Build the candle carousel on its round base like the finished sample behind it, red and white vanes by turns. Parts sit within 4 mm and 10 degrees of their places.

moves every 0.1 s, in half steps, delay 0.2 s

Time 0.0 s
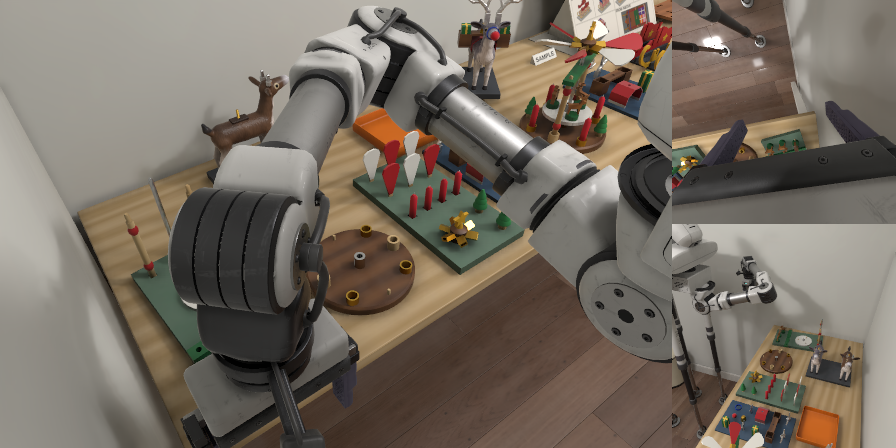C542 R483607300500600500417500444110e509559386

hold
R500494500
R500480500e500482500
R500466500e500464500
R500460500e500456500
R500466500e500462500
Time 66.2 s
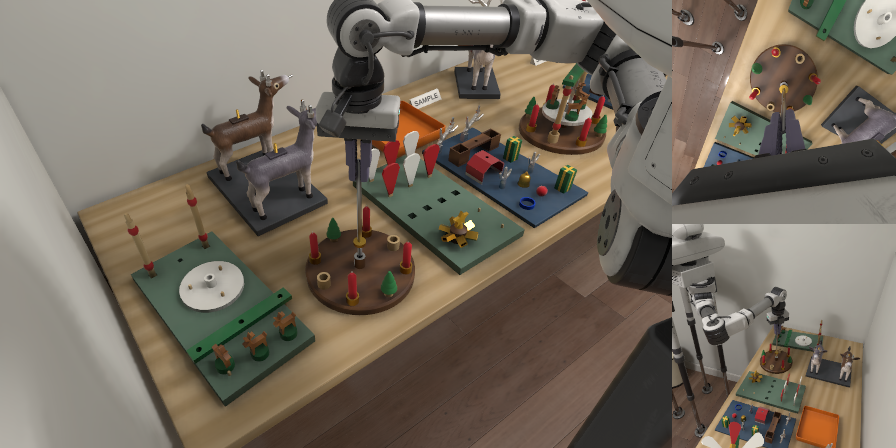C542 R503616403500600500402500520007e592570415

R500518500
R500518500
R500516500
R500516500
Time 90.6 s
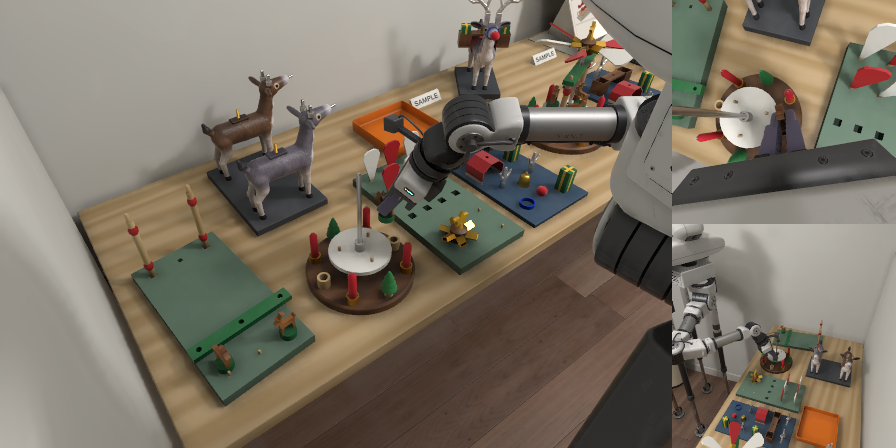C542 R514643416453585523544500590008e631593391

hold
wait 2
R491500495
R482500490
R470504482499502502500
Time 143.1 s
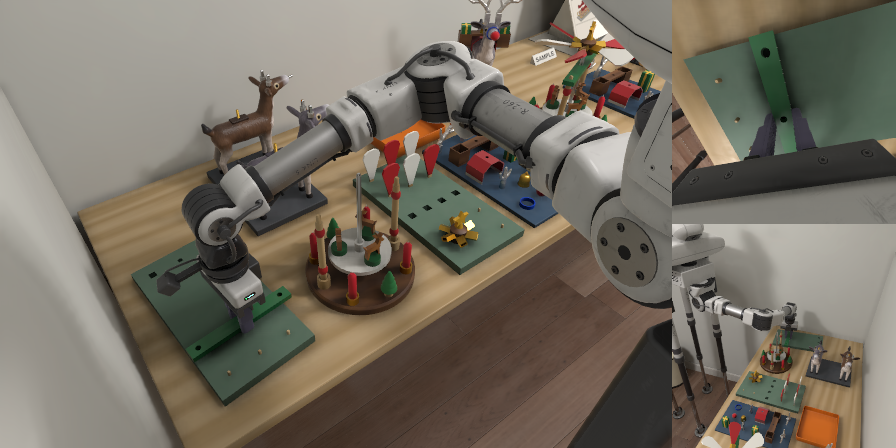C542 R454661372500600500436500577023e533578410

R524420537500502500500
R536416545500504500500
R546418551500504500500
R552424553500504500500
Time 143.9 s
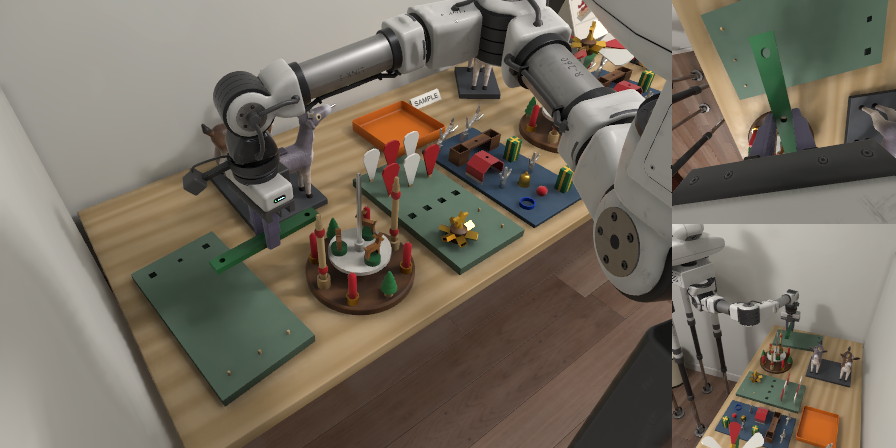C542 R470629391499600500439500579023e557560416

R575442548501504498500
R579444543501504498500
R583448536500504500500
R586454526500504500500
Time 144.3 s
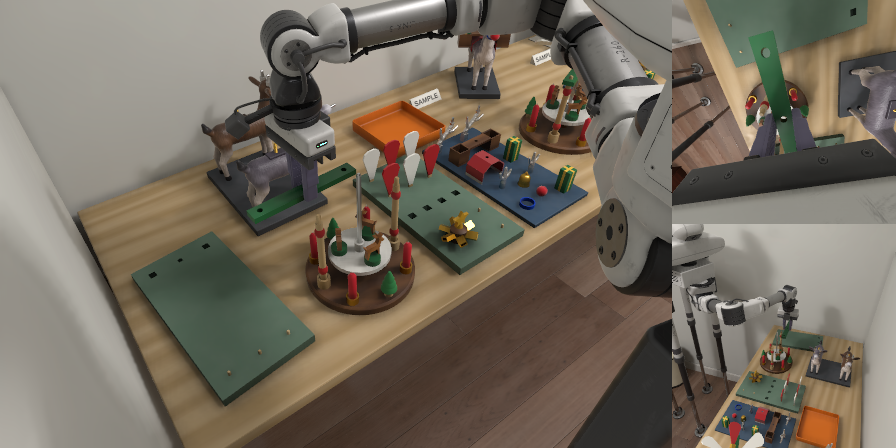C542 R486616402499600500442499581023e576553415

R582470506501504498500
R573486484e569498483
R550500476
R526506479498502499500
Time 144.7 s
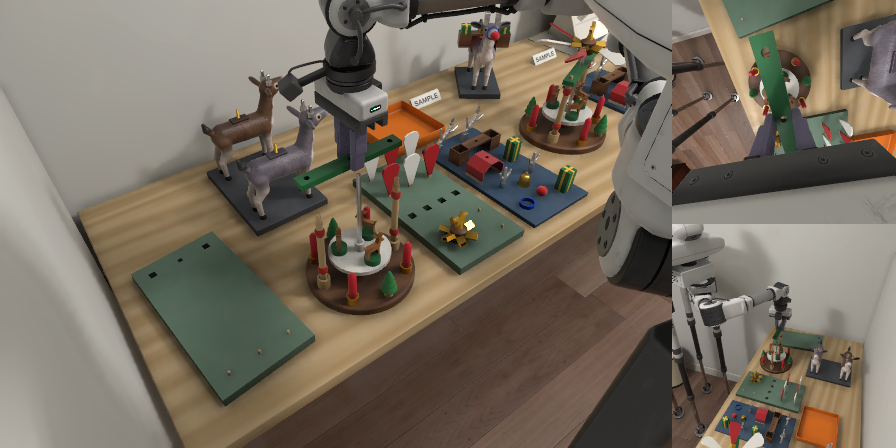C542 R504609403499600501444499583023e594550411

R508506488
R502502494
hold
R500500500
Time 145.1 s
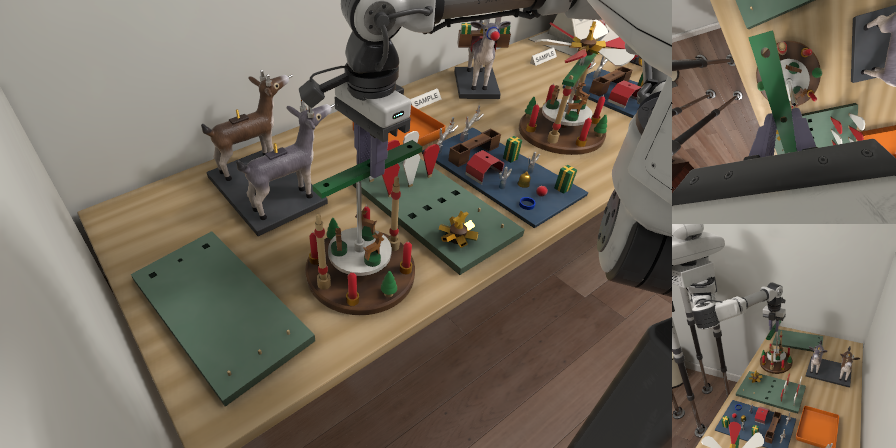C542 R507609400500600500444500583023e598551410

hold
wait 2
R494500504
R489502507
R484504510
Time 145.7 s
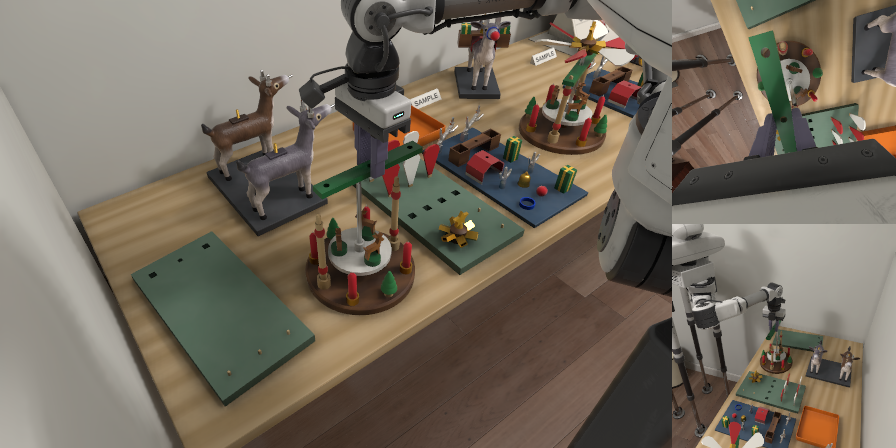C542 R507609401500600500444500583023e597551410

R484506511
R486510510
R489512507
R495512503
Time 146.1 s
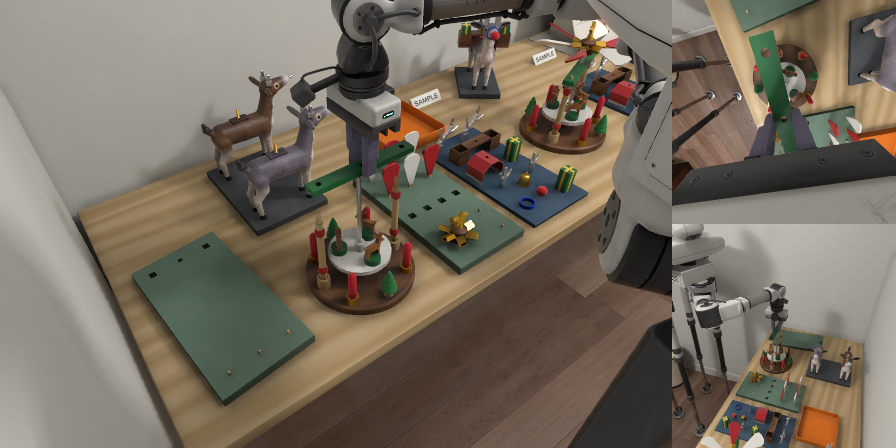C542 R504611403500600500444500583023e594552411

R500512500
R502518501
R502526501
R500536500
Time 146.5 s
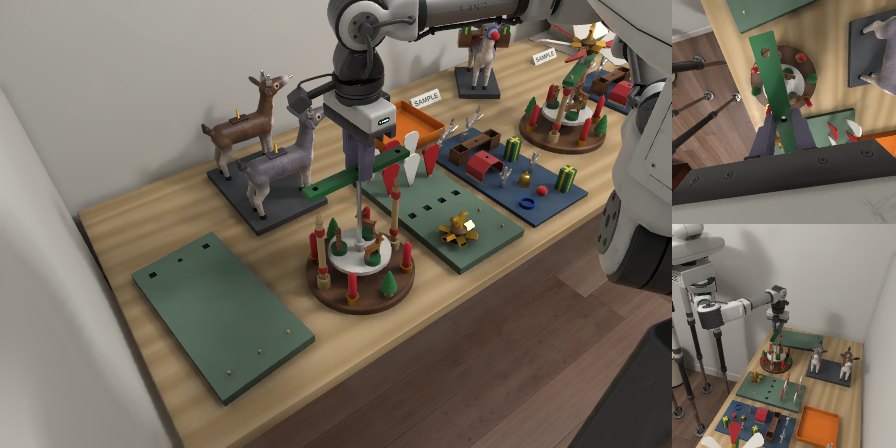C542 R503614403500600500444500583023e593553412

R500542500
R500536500
R500528500
R500522500
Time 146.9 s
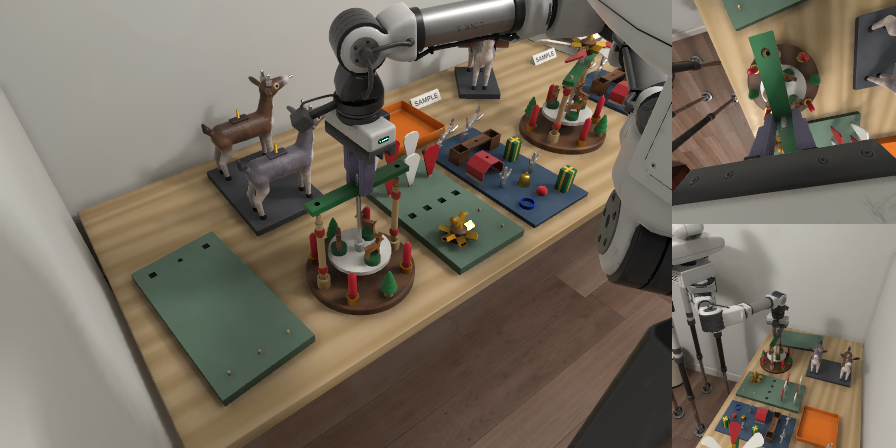C542 R503622403500600500444500583023e593557413

R500518500
R500516500
R500514500
R500510500
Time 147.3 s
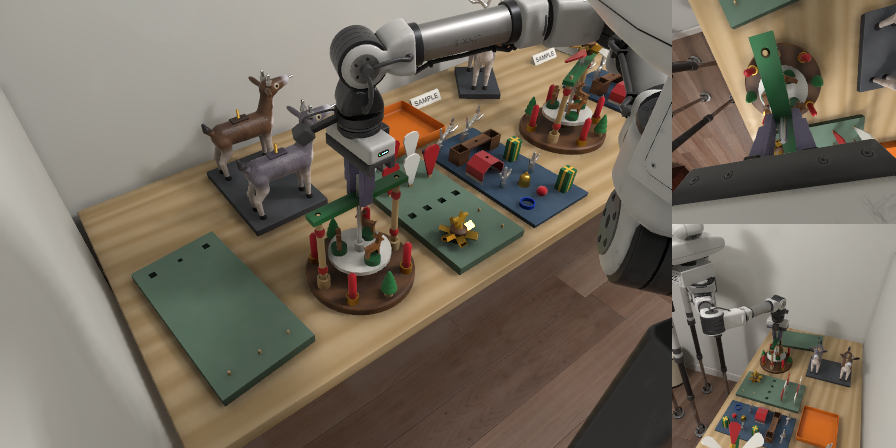C542 R503626403500600500444500583023e593559413

hold
hold
R499502502500502500515
hold
R500502500
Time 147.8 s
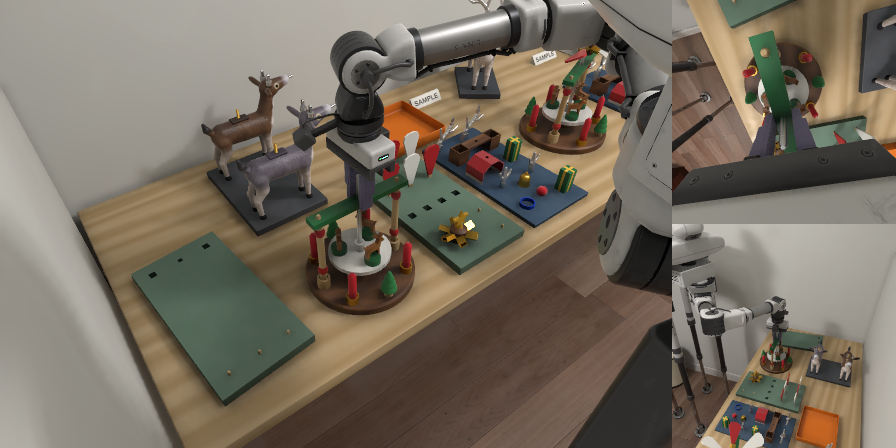C542 R503627403500600500444500583023e593559413

hold
hold
hold
hold
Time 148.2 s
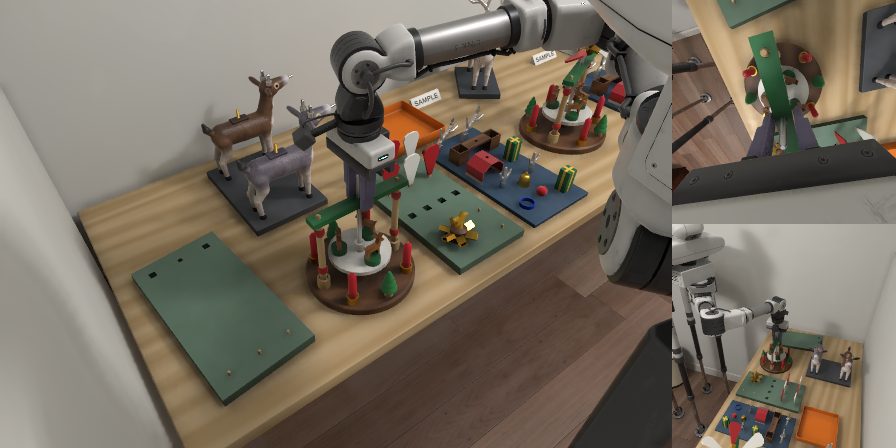C542 R503628403500600500445500584038e593559413

hold
R500488500
R502476501
R515464505
R532460511500500500482
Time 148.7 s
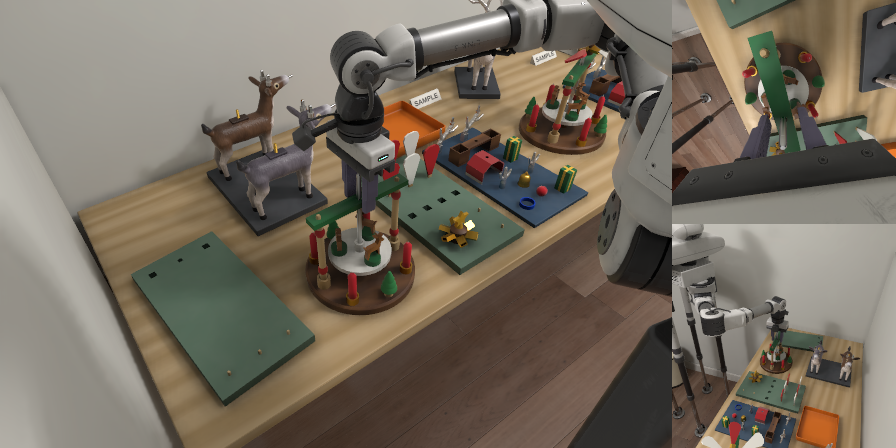C542 R503626403500600500445500583038e593558413

R561472518
R582490525
R594508529
R596520529
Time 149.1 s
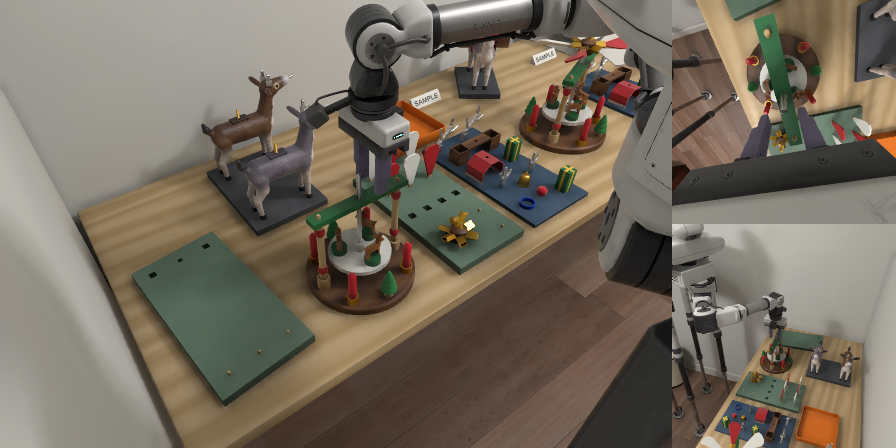C542 R513619406499600500445499583038e606556408

R594532529
R590540527
R584552527
R576560525
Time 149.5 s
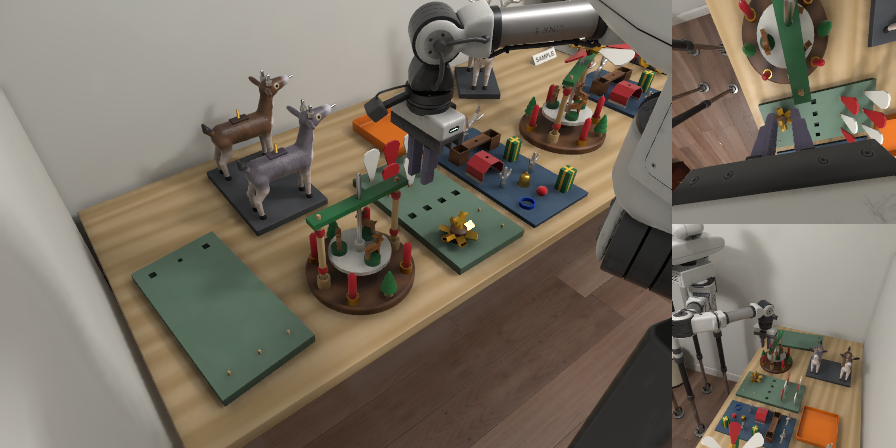C542 R533625413499600500445500583020e625561397

R559564519
R541564516
R522552509
R508534502
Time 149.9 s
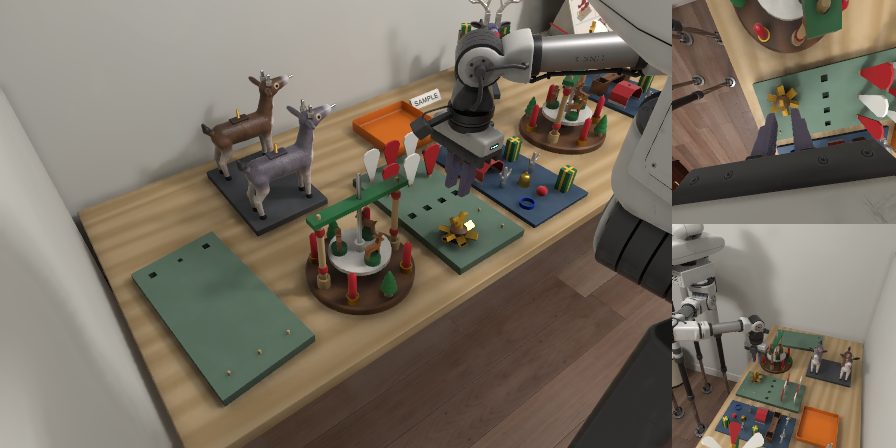C542 R548637418499600500445500583020e634568390

R502514501
R500504500
hold
hold
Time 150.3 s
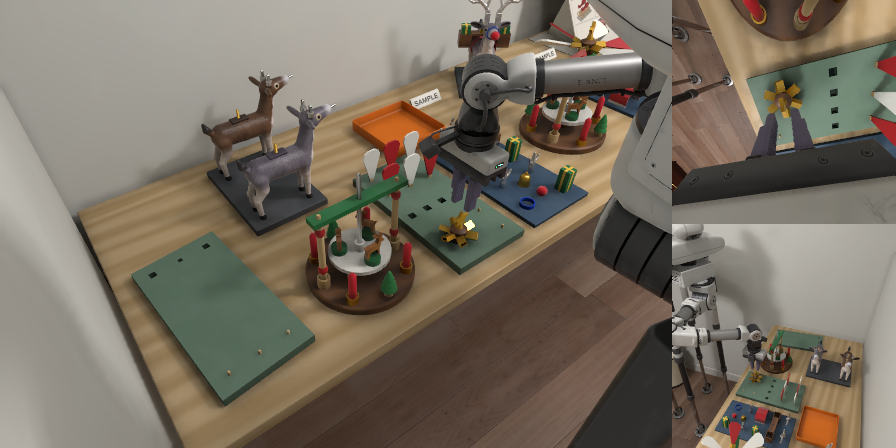C542 R550644418499600500445500583020e635570390

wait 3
R501508498
R501520498500498500500
R501532498
R500540500
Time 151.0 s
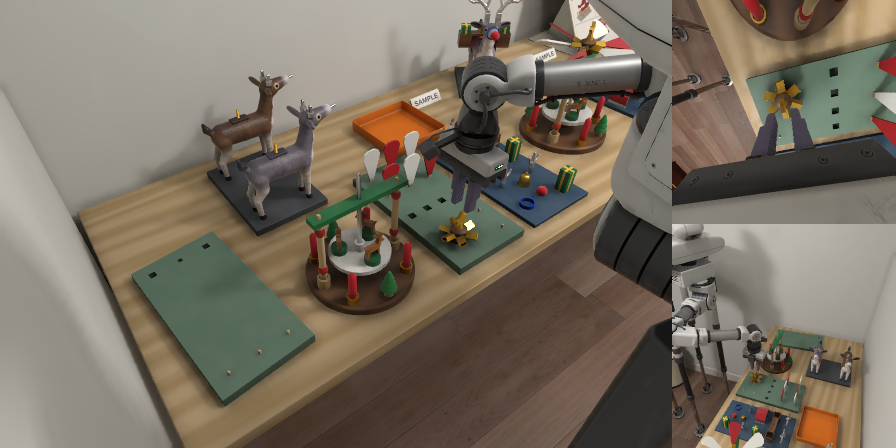C542 R550646418499600500444500583020e635571390

R500534500
R500524500
R500512500
hold
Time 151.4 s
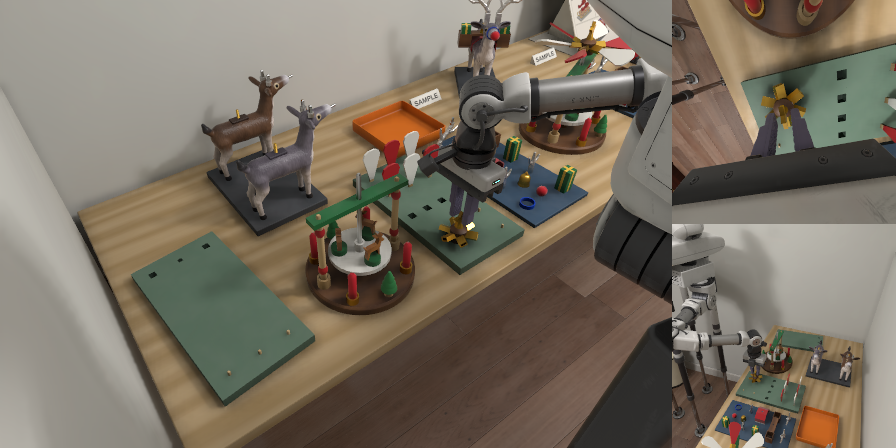C542 R550653418499600500444500583020e634574391

hold
R500500500500500500480
hold
hold
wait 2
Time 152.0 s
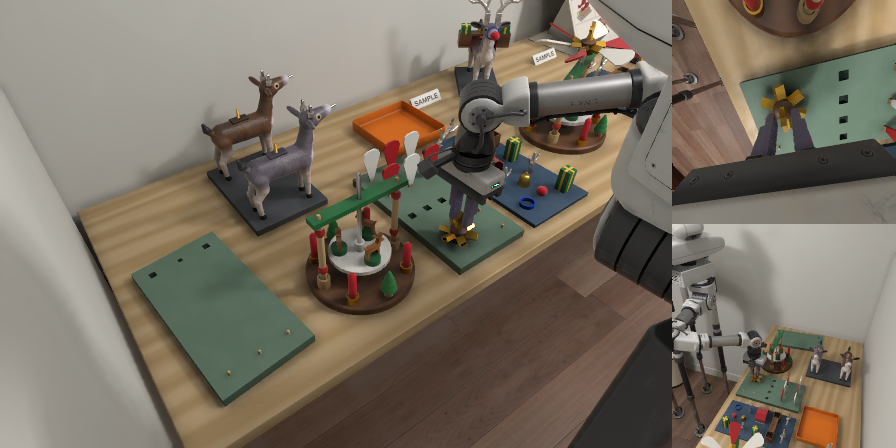C542 R550653418499600500444500583008e634574391

hold
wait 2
R500488500e505502497
R500472500
R499452497500504500500
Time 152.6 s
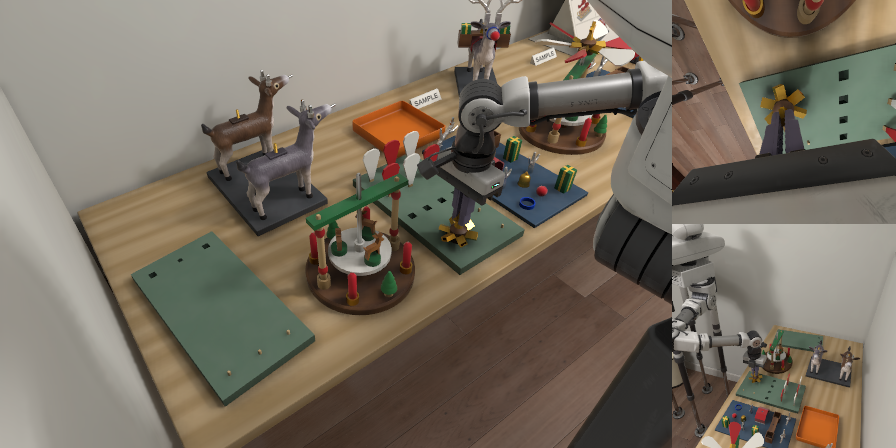C542 R550652418499600500444500583006e634575390

R495436496500508500500
R484418492500518500500
R475406487500526500500
R461404483500530500500
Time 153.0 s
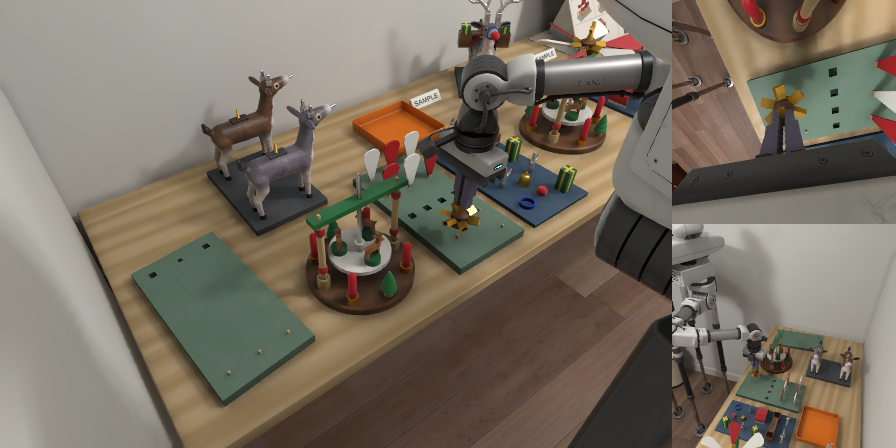C542 R548639417499600500450499587006e634568390

R452408478500530500500
R445414474500532500500
R440420472500532500500
R434426470498532499500
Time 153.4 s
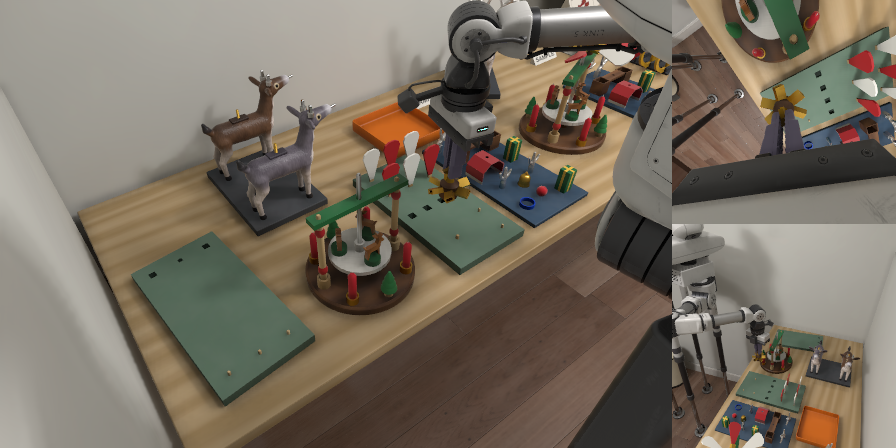C542 R538619413500600501472499596006e628556394

R428432468497532501500
R423440464499530502500e428456527
R420446463500530500500e425482536
R425460465500526500500e425492536
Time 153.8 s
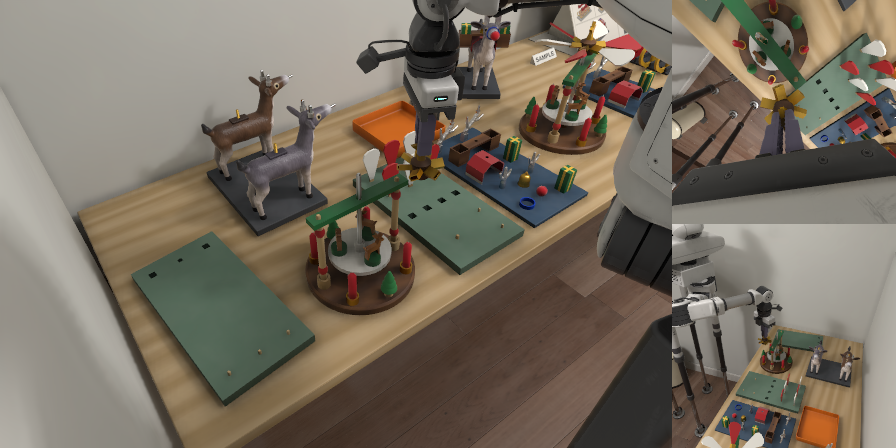C542 R523604405500600501495499600006e614545400

R434476470500520500500
R454494479500512500500
R477508488
R490510497
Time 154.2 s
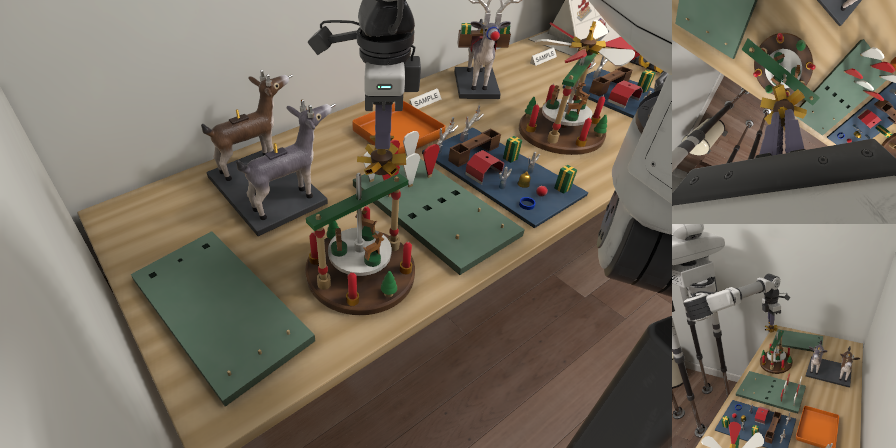C542 R509598399501600501511499599006e600542406

R498504499
hold
hold
hold
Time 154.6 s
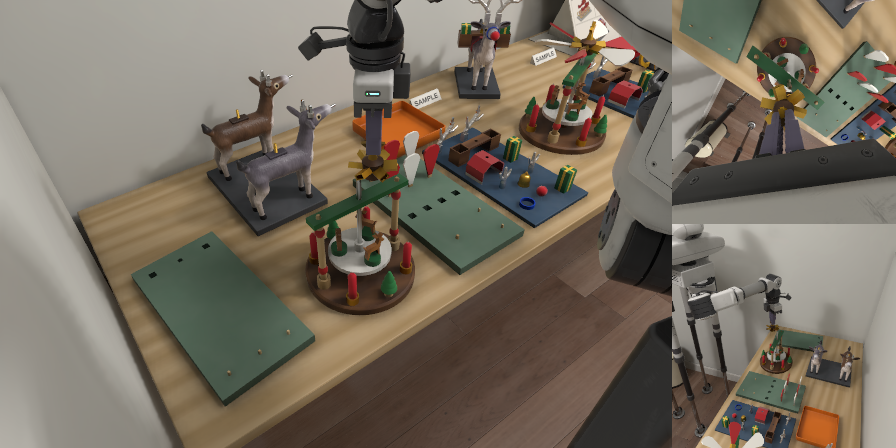C542 R508599398500600501511499599006e598542406

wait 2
R494500504
R488500511
R482504517
R478506522501502503500
R482510517
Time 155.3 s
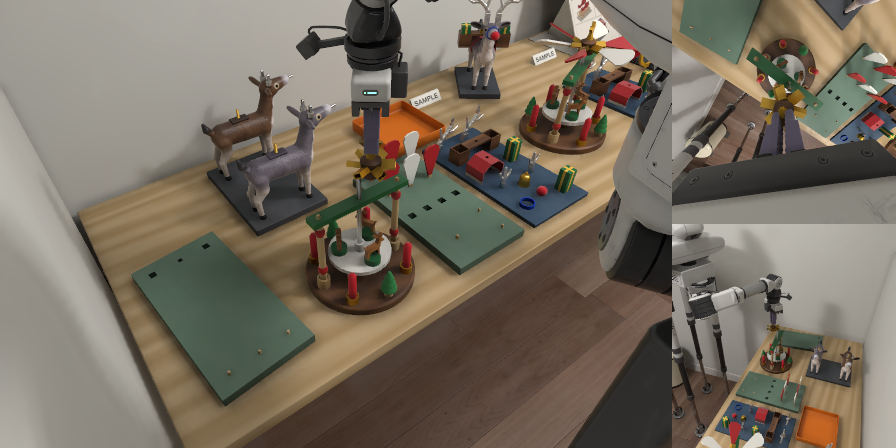C542 R507599400500600501511499599006e596542407

R491512510
R497514503
R500516500
R500520500
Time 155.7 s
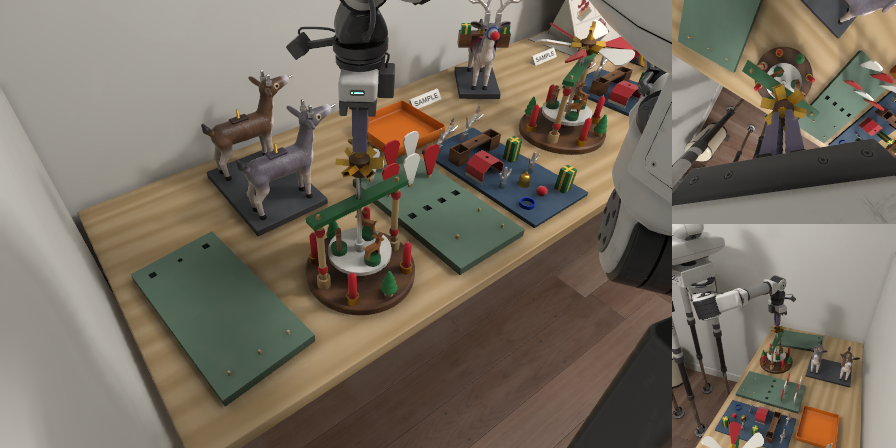C542 R503602403499600501511499599006e594544409

R500522500
R500520500
R500516500
R500510500
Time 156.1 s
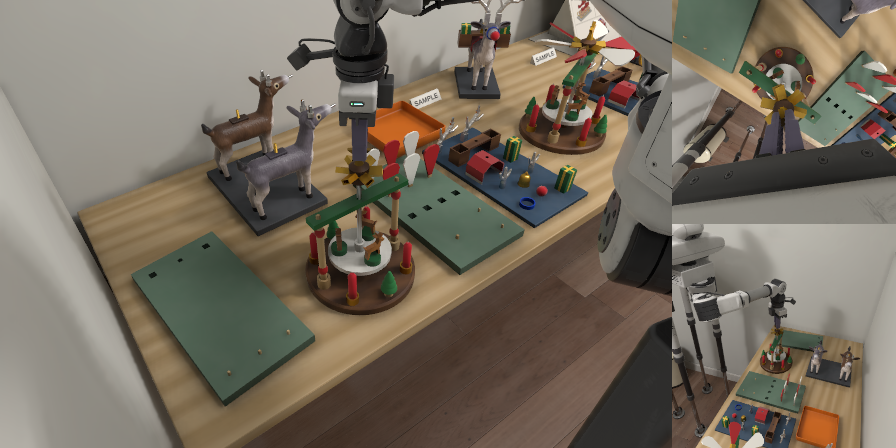C542 R503606403499600501511499599006e594545409

hold
hold
hold
R500502500500500500515
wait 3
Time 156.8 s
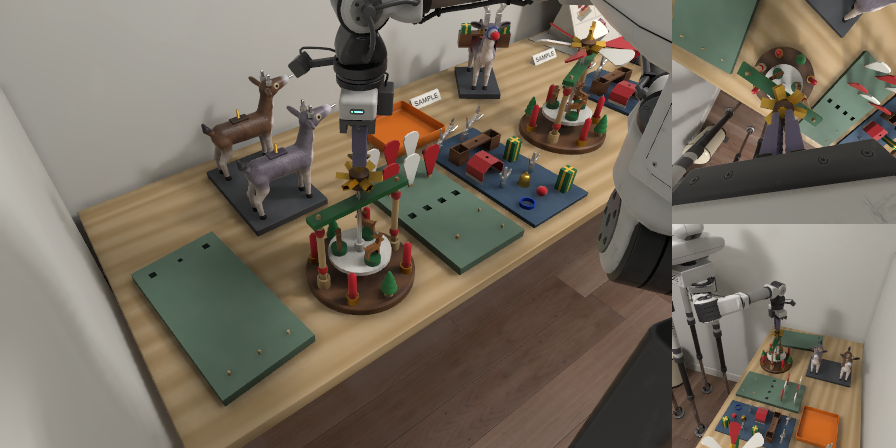C542 R503607403499600501511499599006e594546409

R499502502
hold
hold
hold
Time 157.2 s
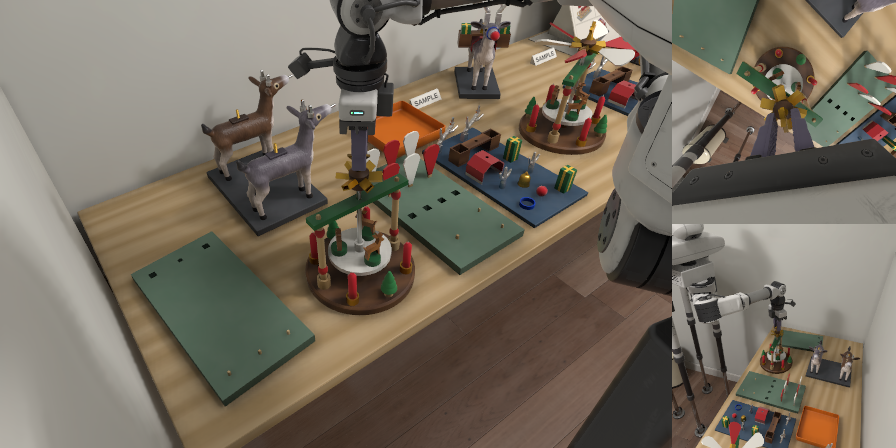C542 R503608403499600501511499599021e594546409

R500488500
R501476498
R503464499
R504460501
R514468509500496500500
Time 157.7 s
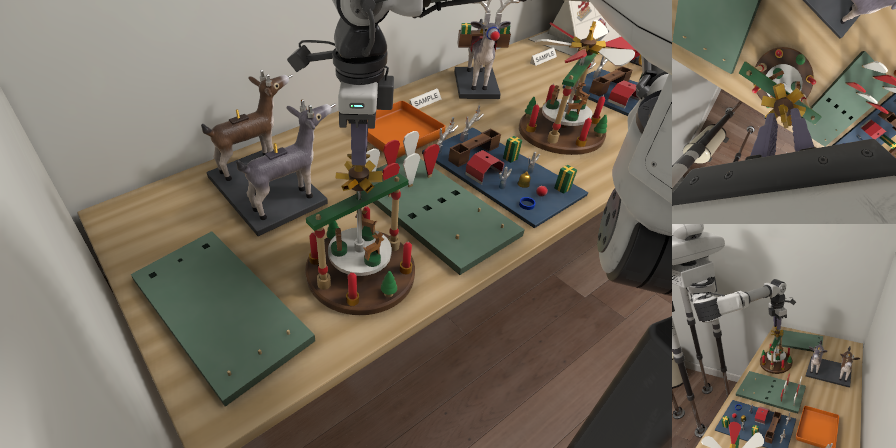C542 R504603403499600501511499599021e595544409

R527484519498492499500
R532508538498486499500
R532532557501480498500
R530552569501472498500
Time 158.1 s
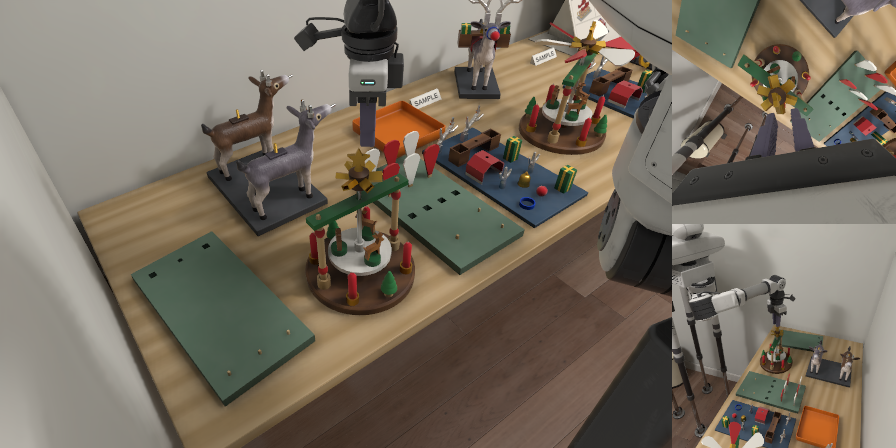C542 R508600407499600500505500600021e599545407

R528560575500468500500
R526566576500468500500
R524568575500468500500
R520568574500468500500
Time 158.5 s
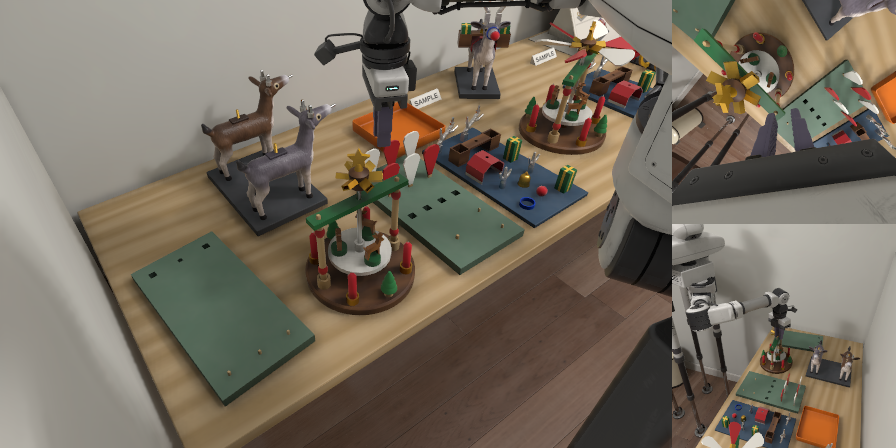C542 R514612423500600500483500599021e604555409

R518570573500468500500
R518570573500466500500
R517570571500466500500
R513564563500472500500
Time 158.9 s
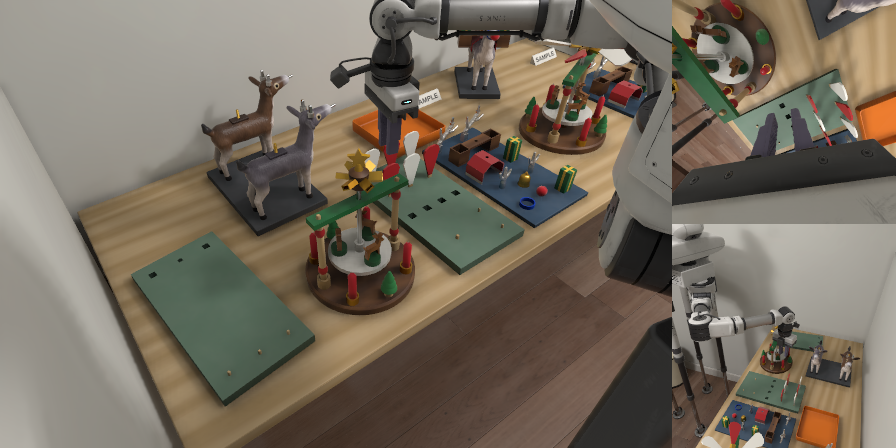C542 R518627439500600499459501591021e604565410

R510556554500478500500
R508540539502488501500
R505524523502496501500
R503510511
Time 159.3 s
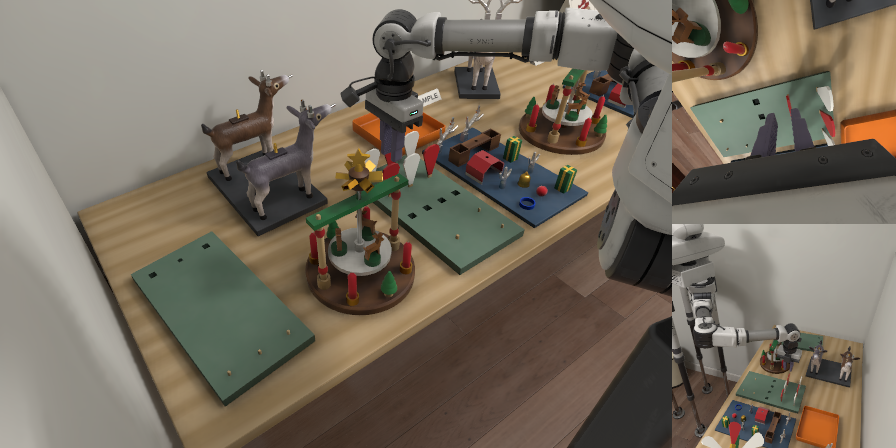C542 R521640451500600498445501583021e602572412

hold
hold
hold
hold
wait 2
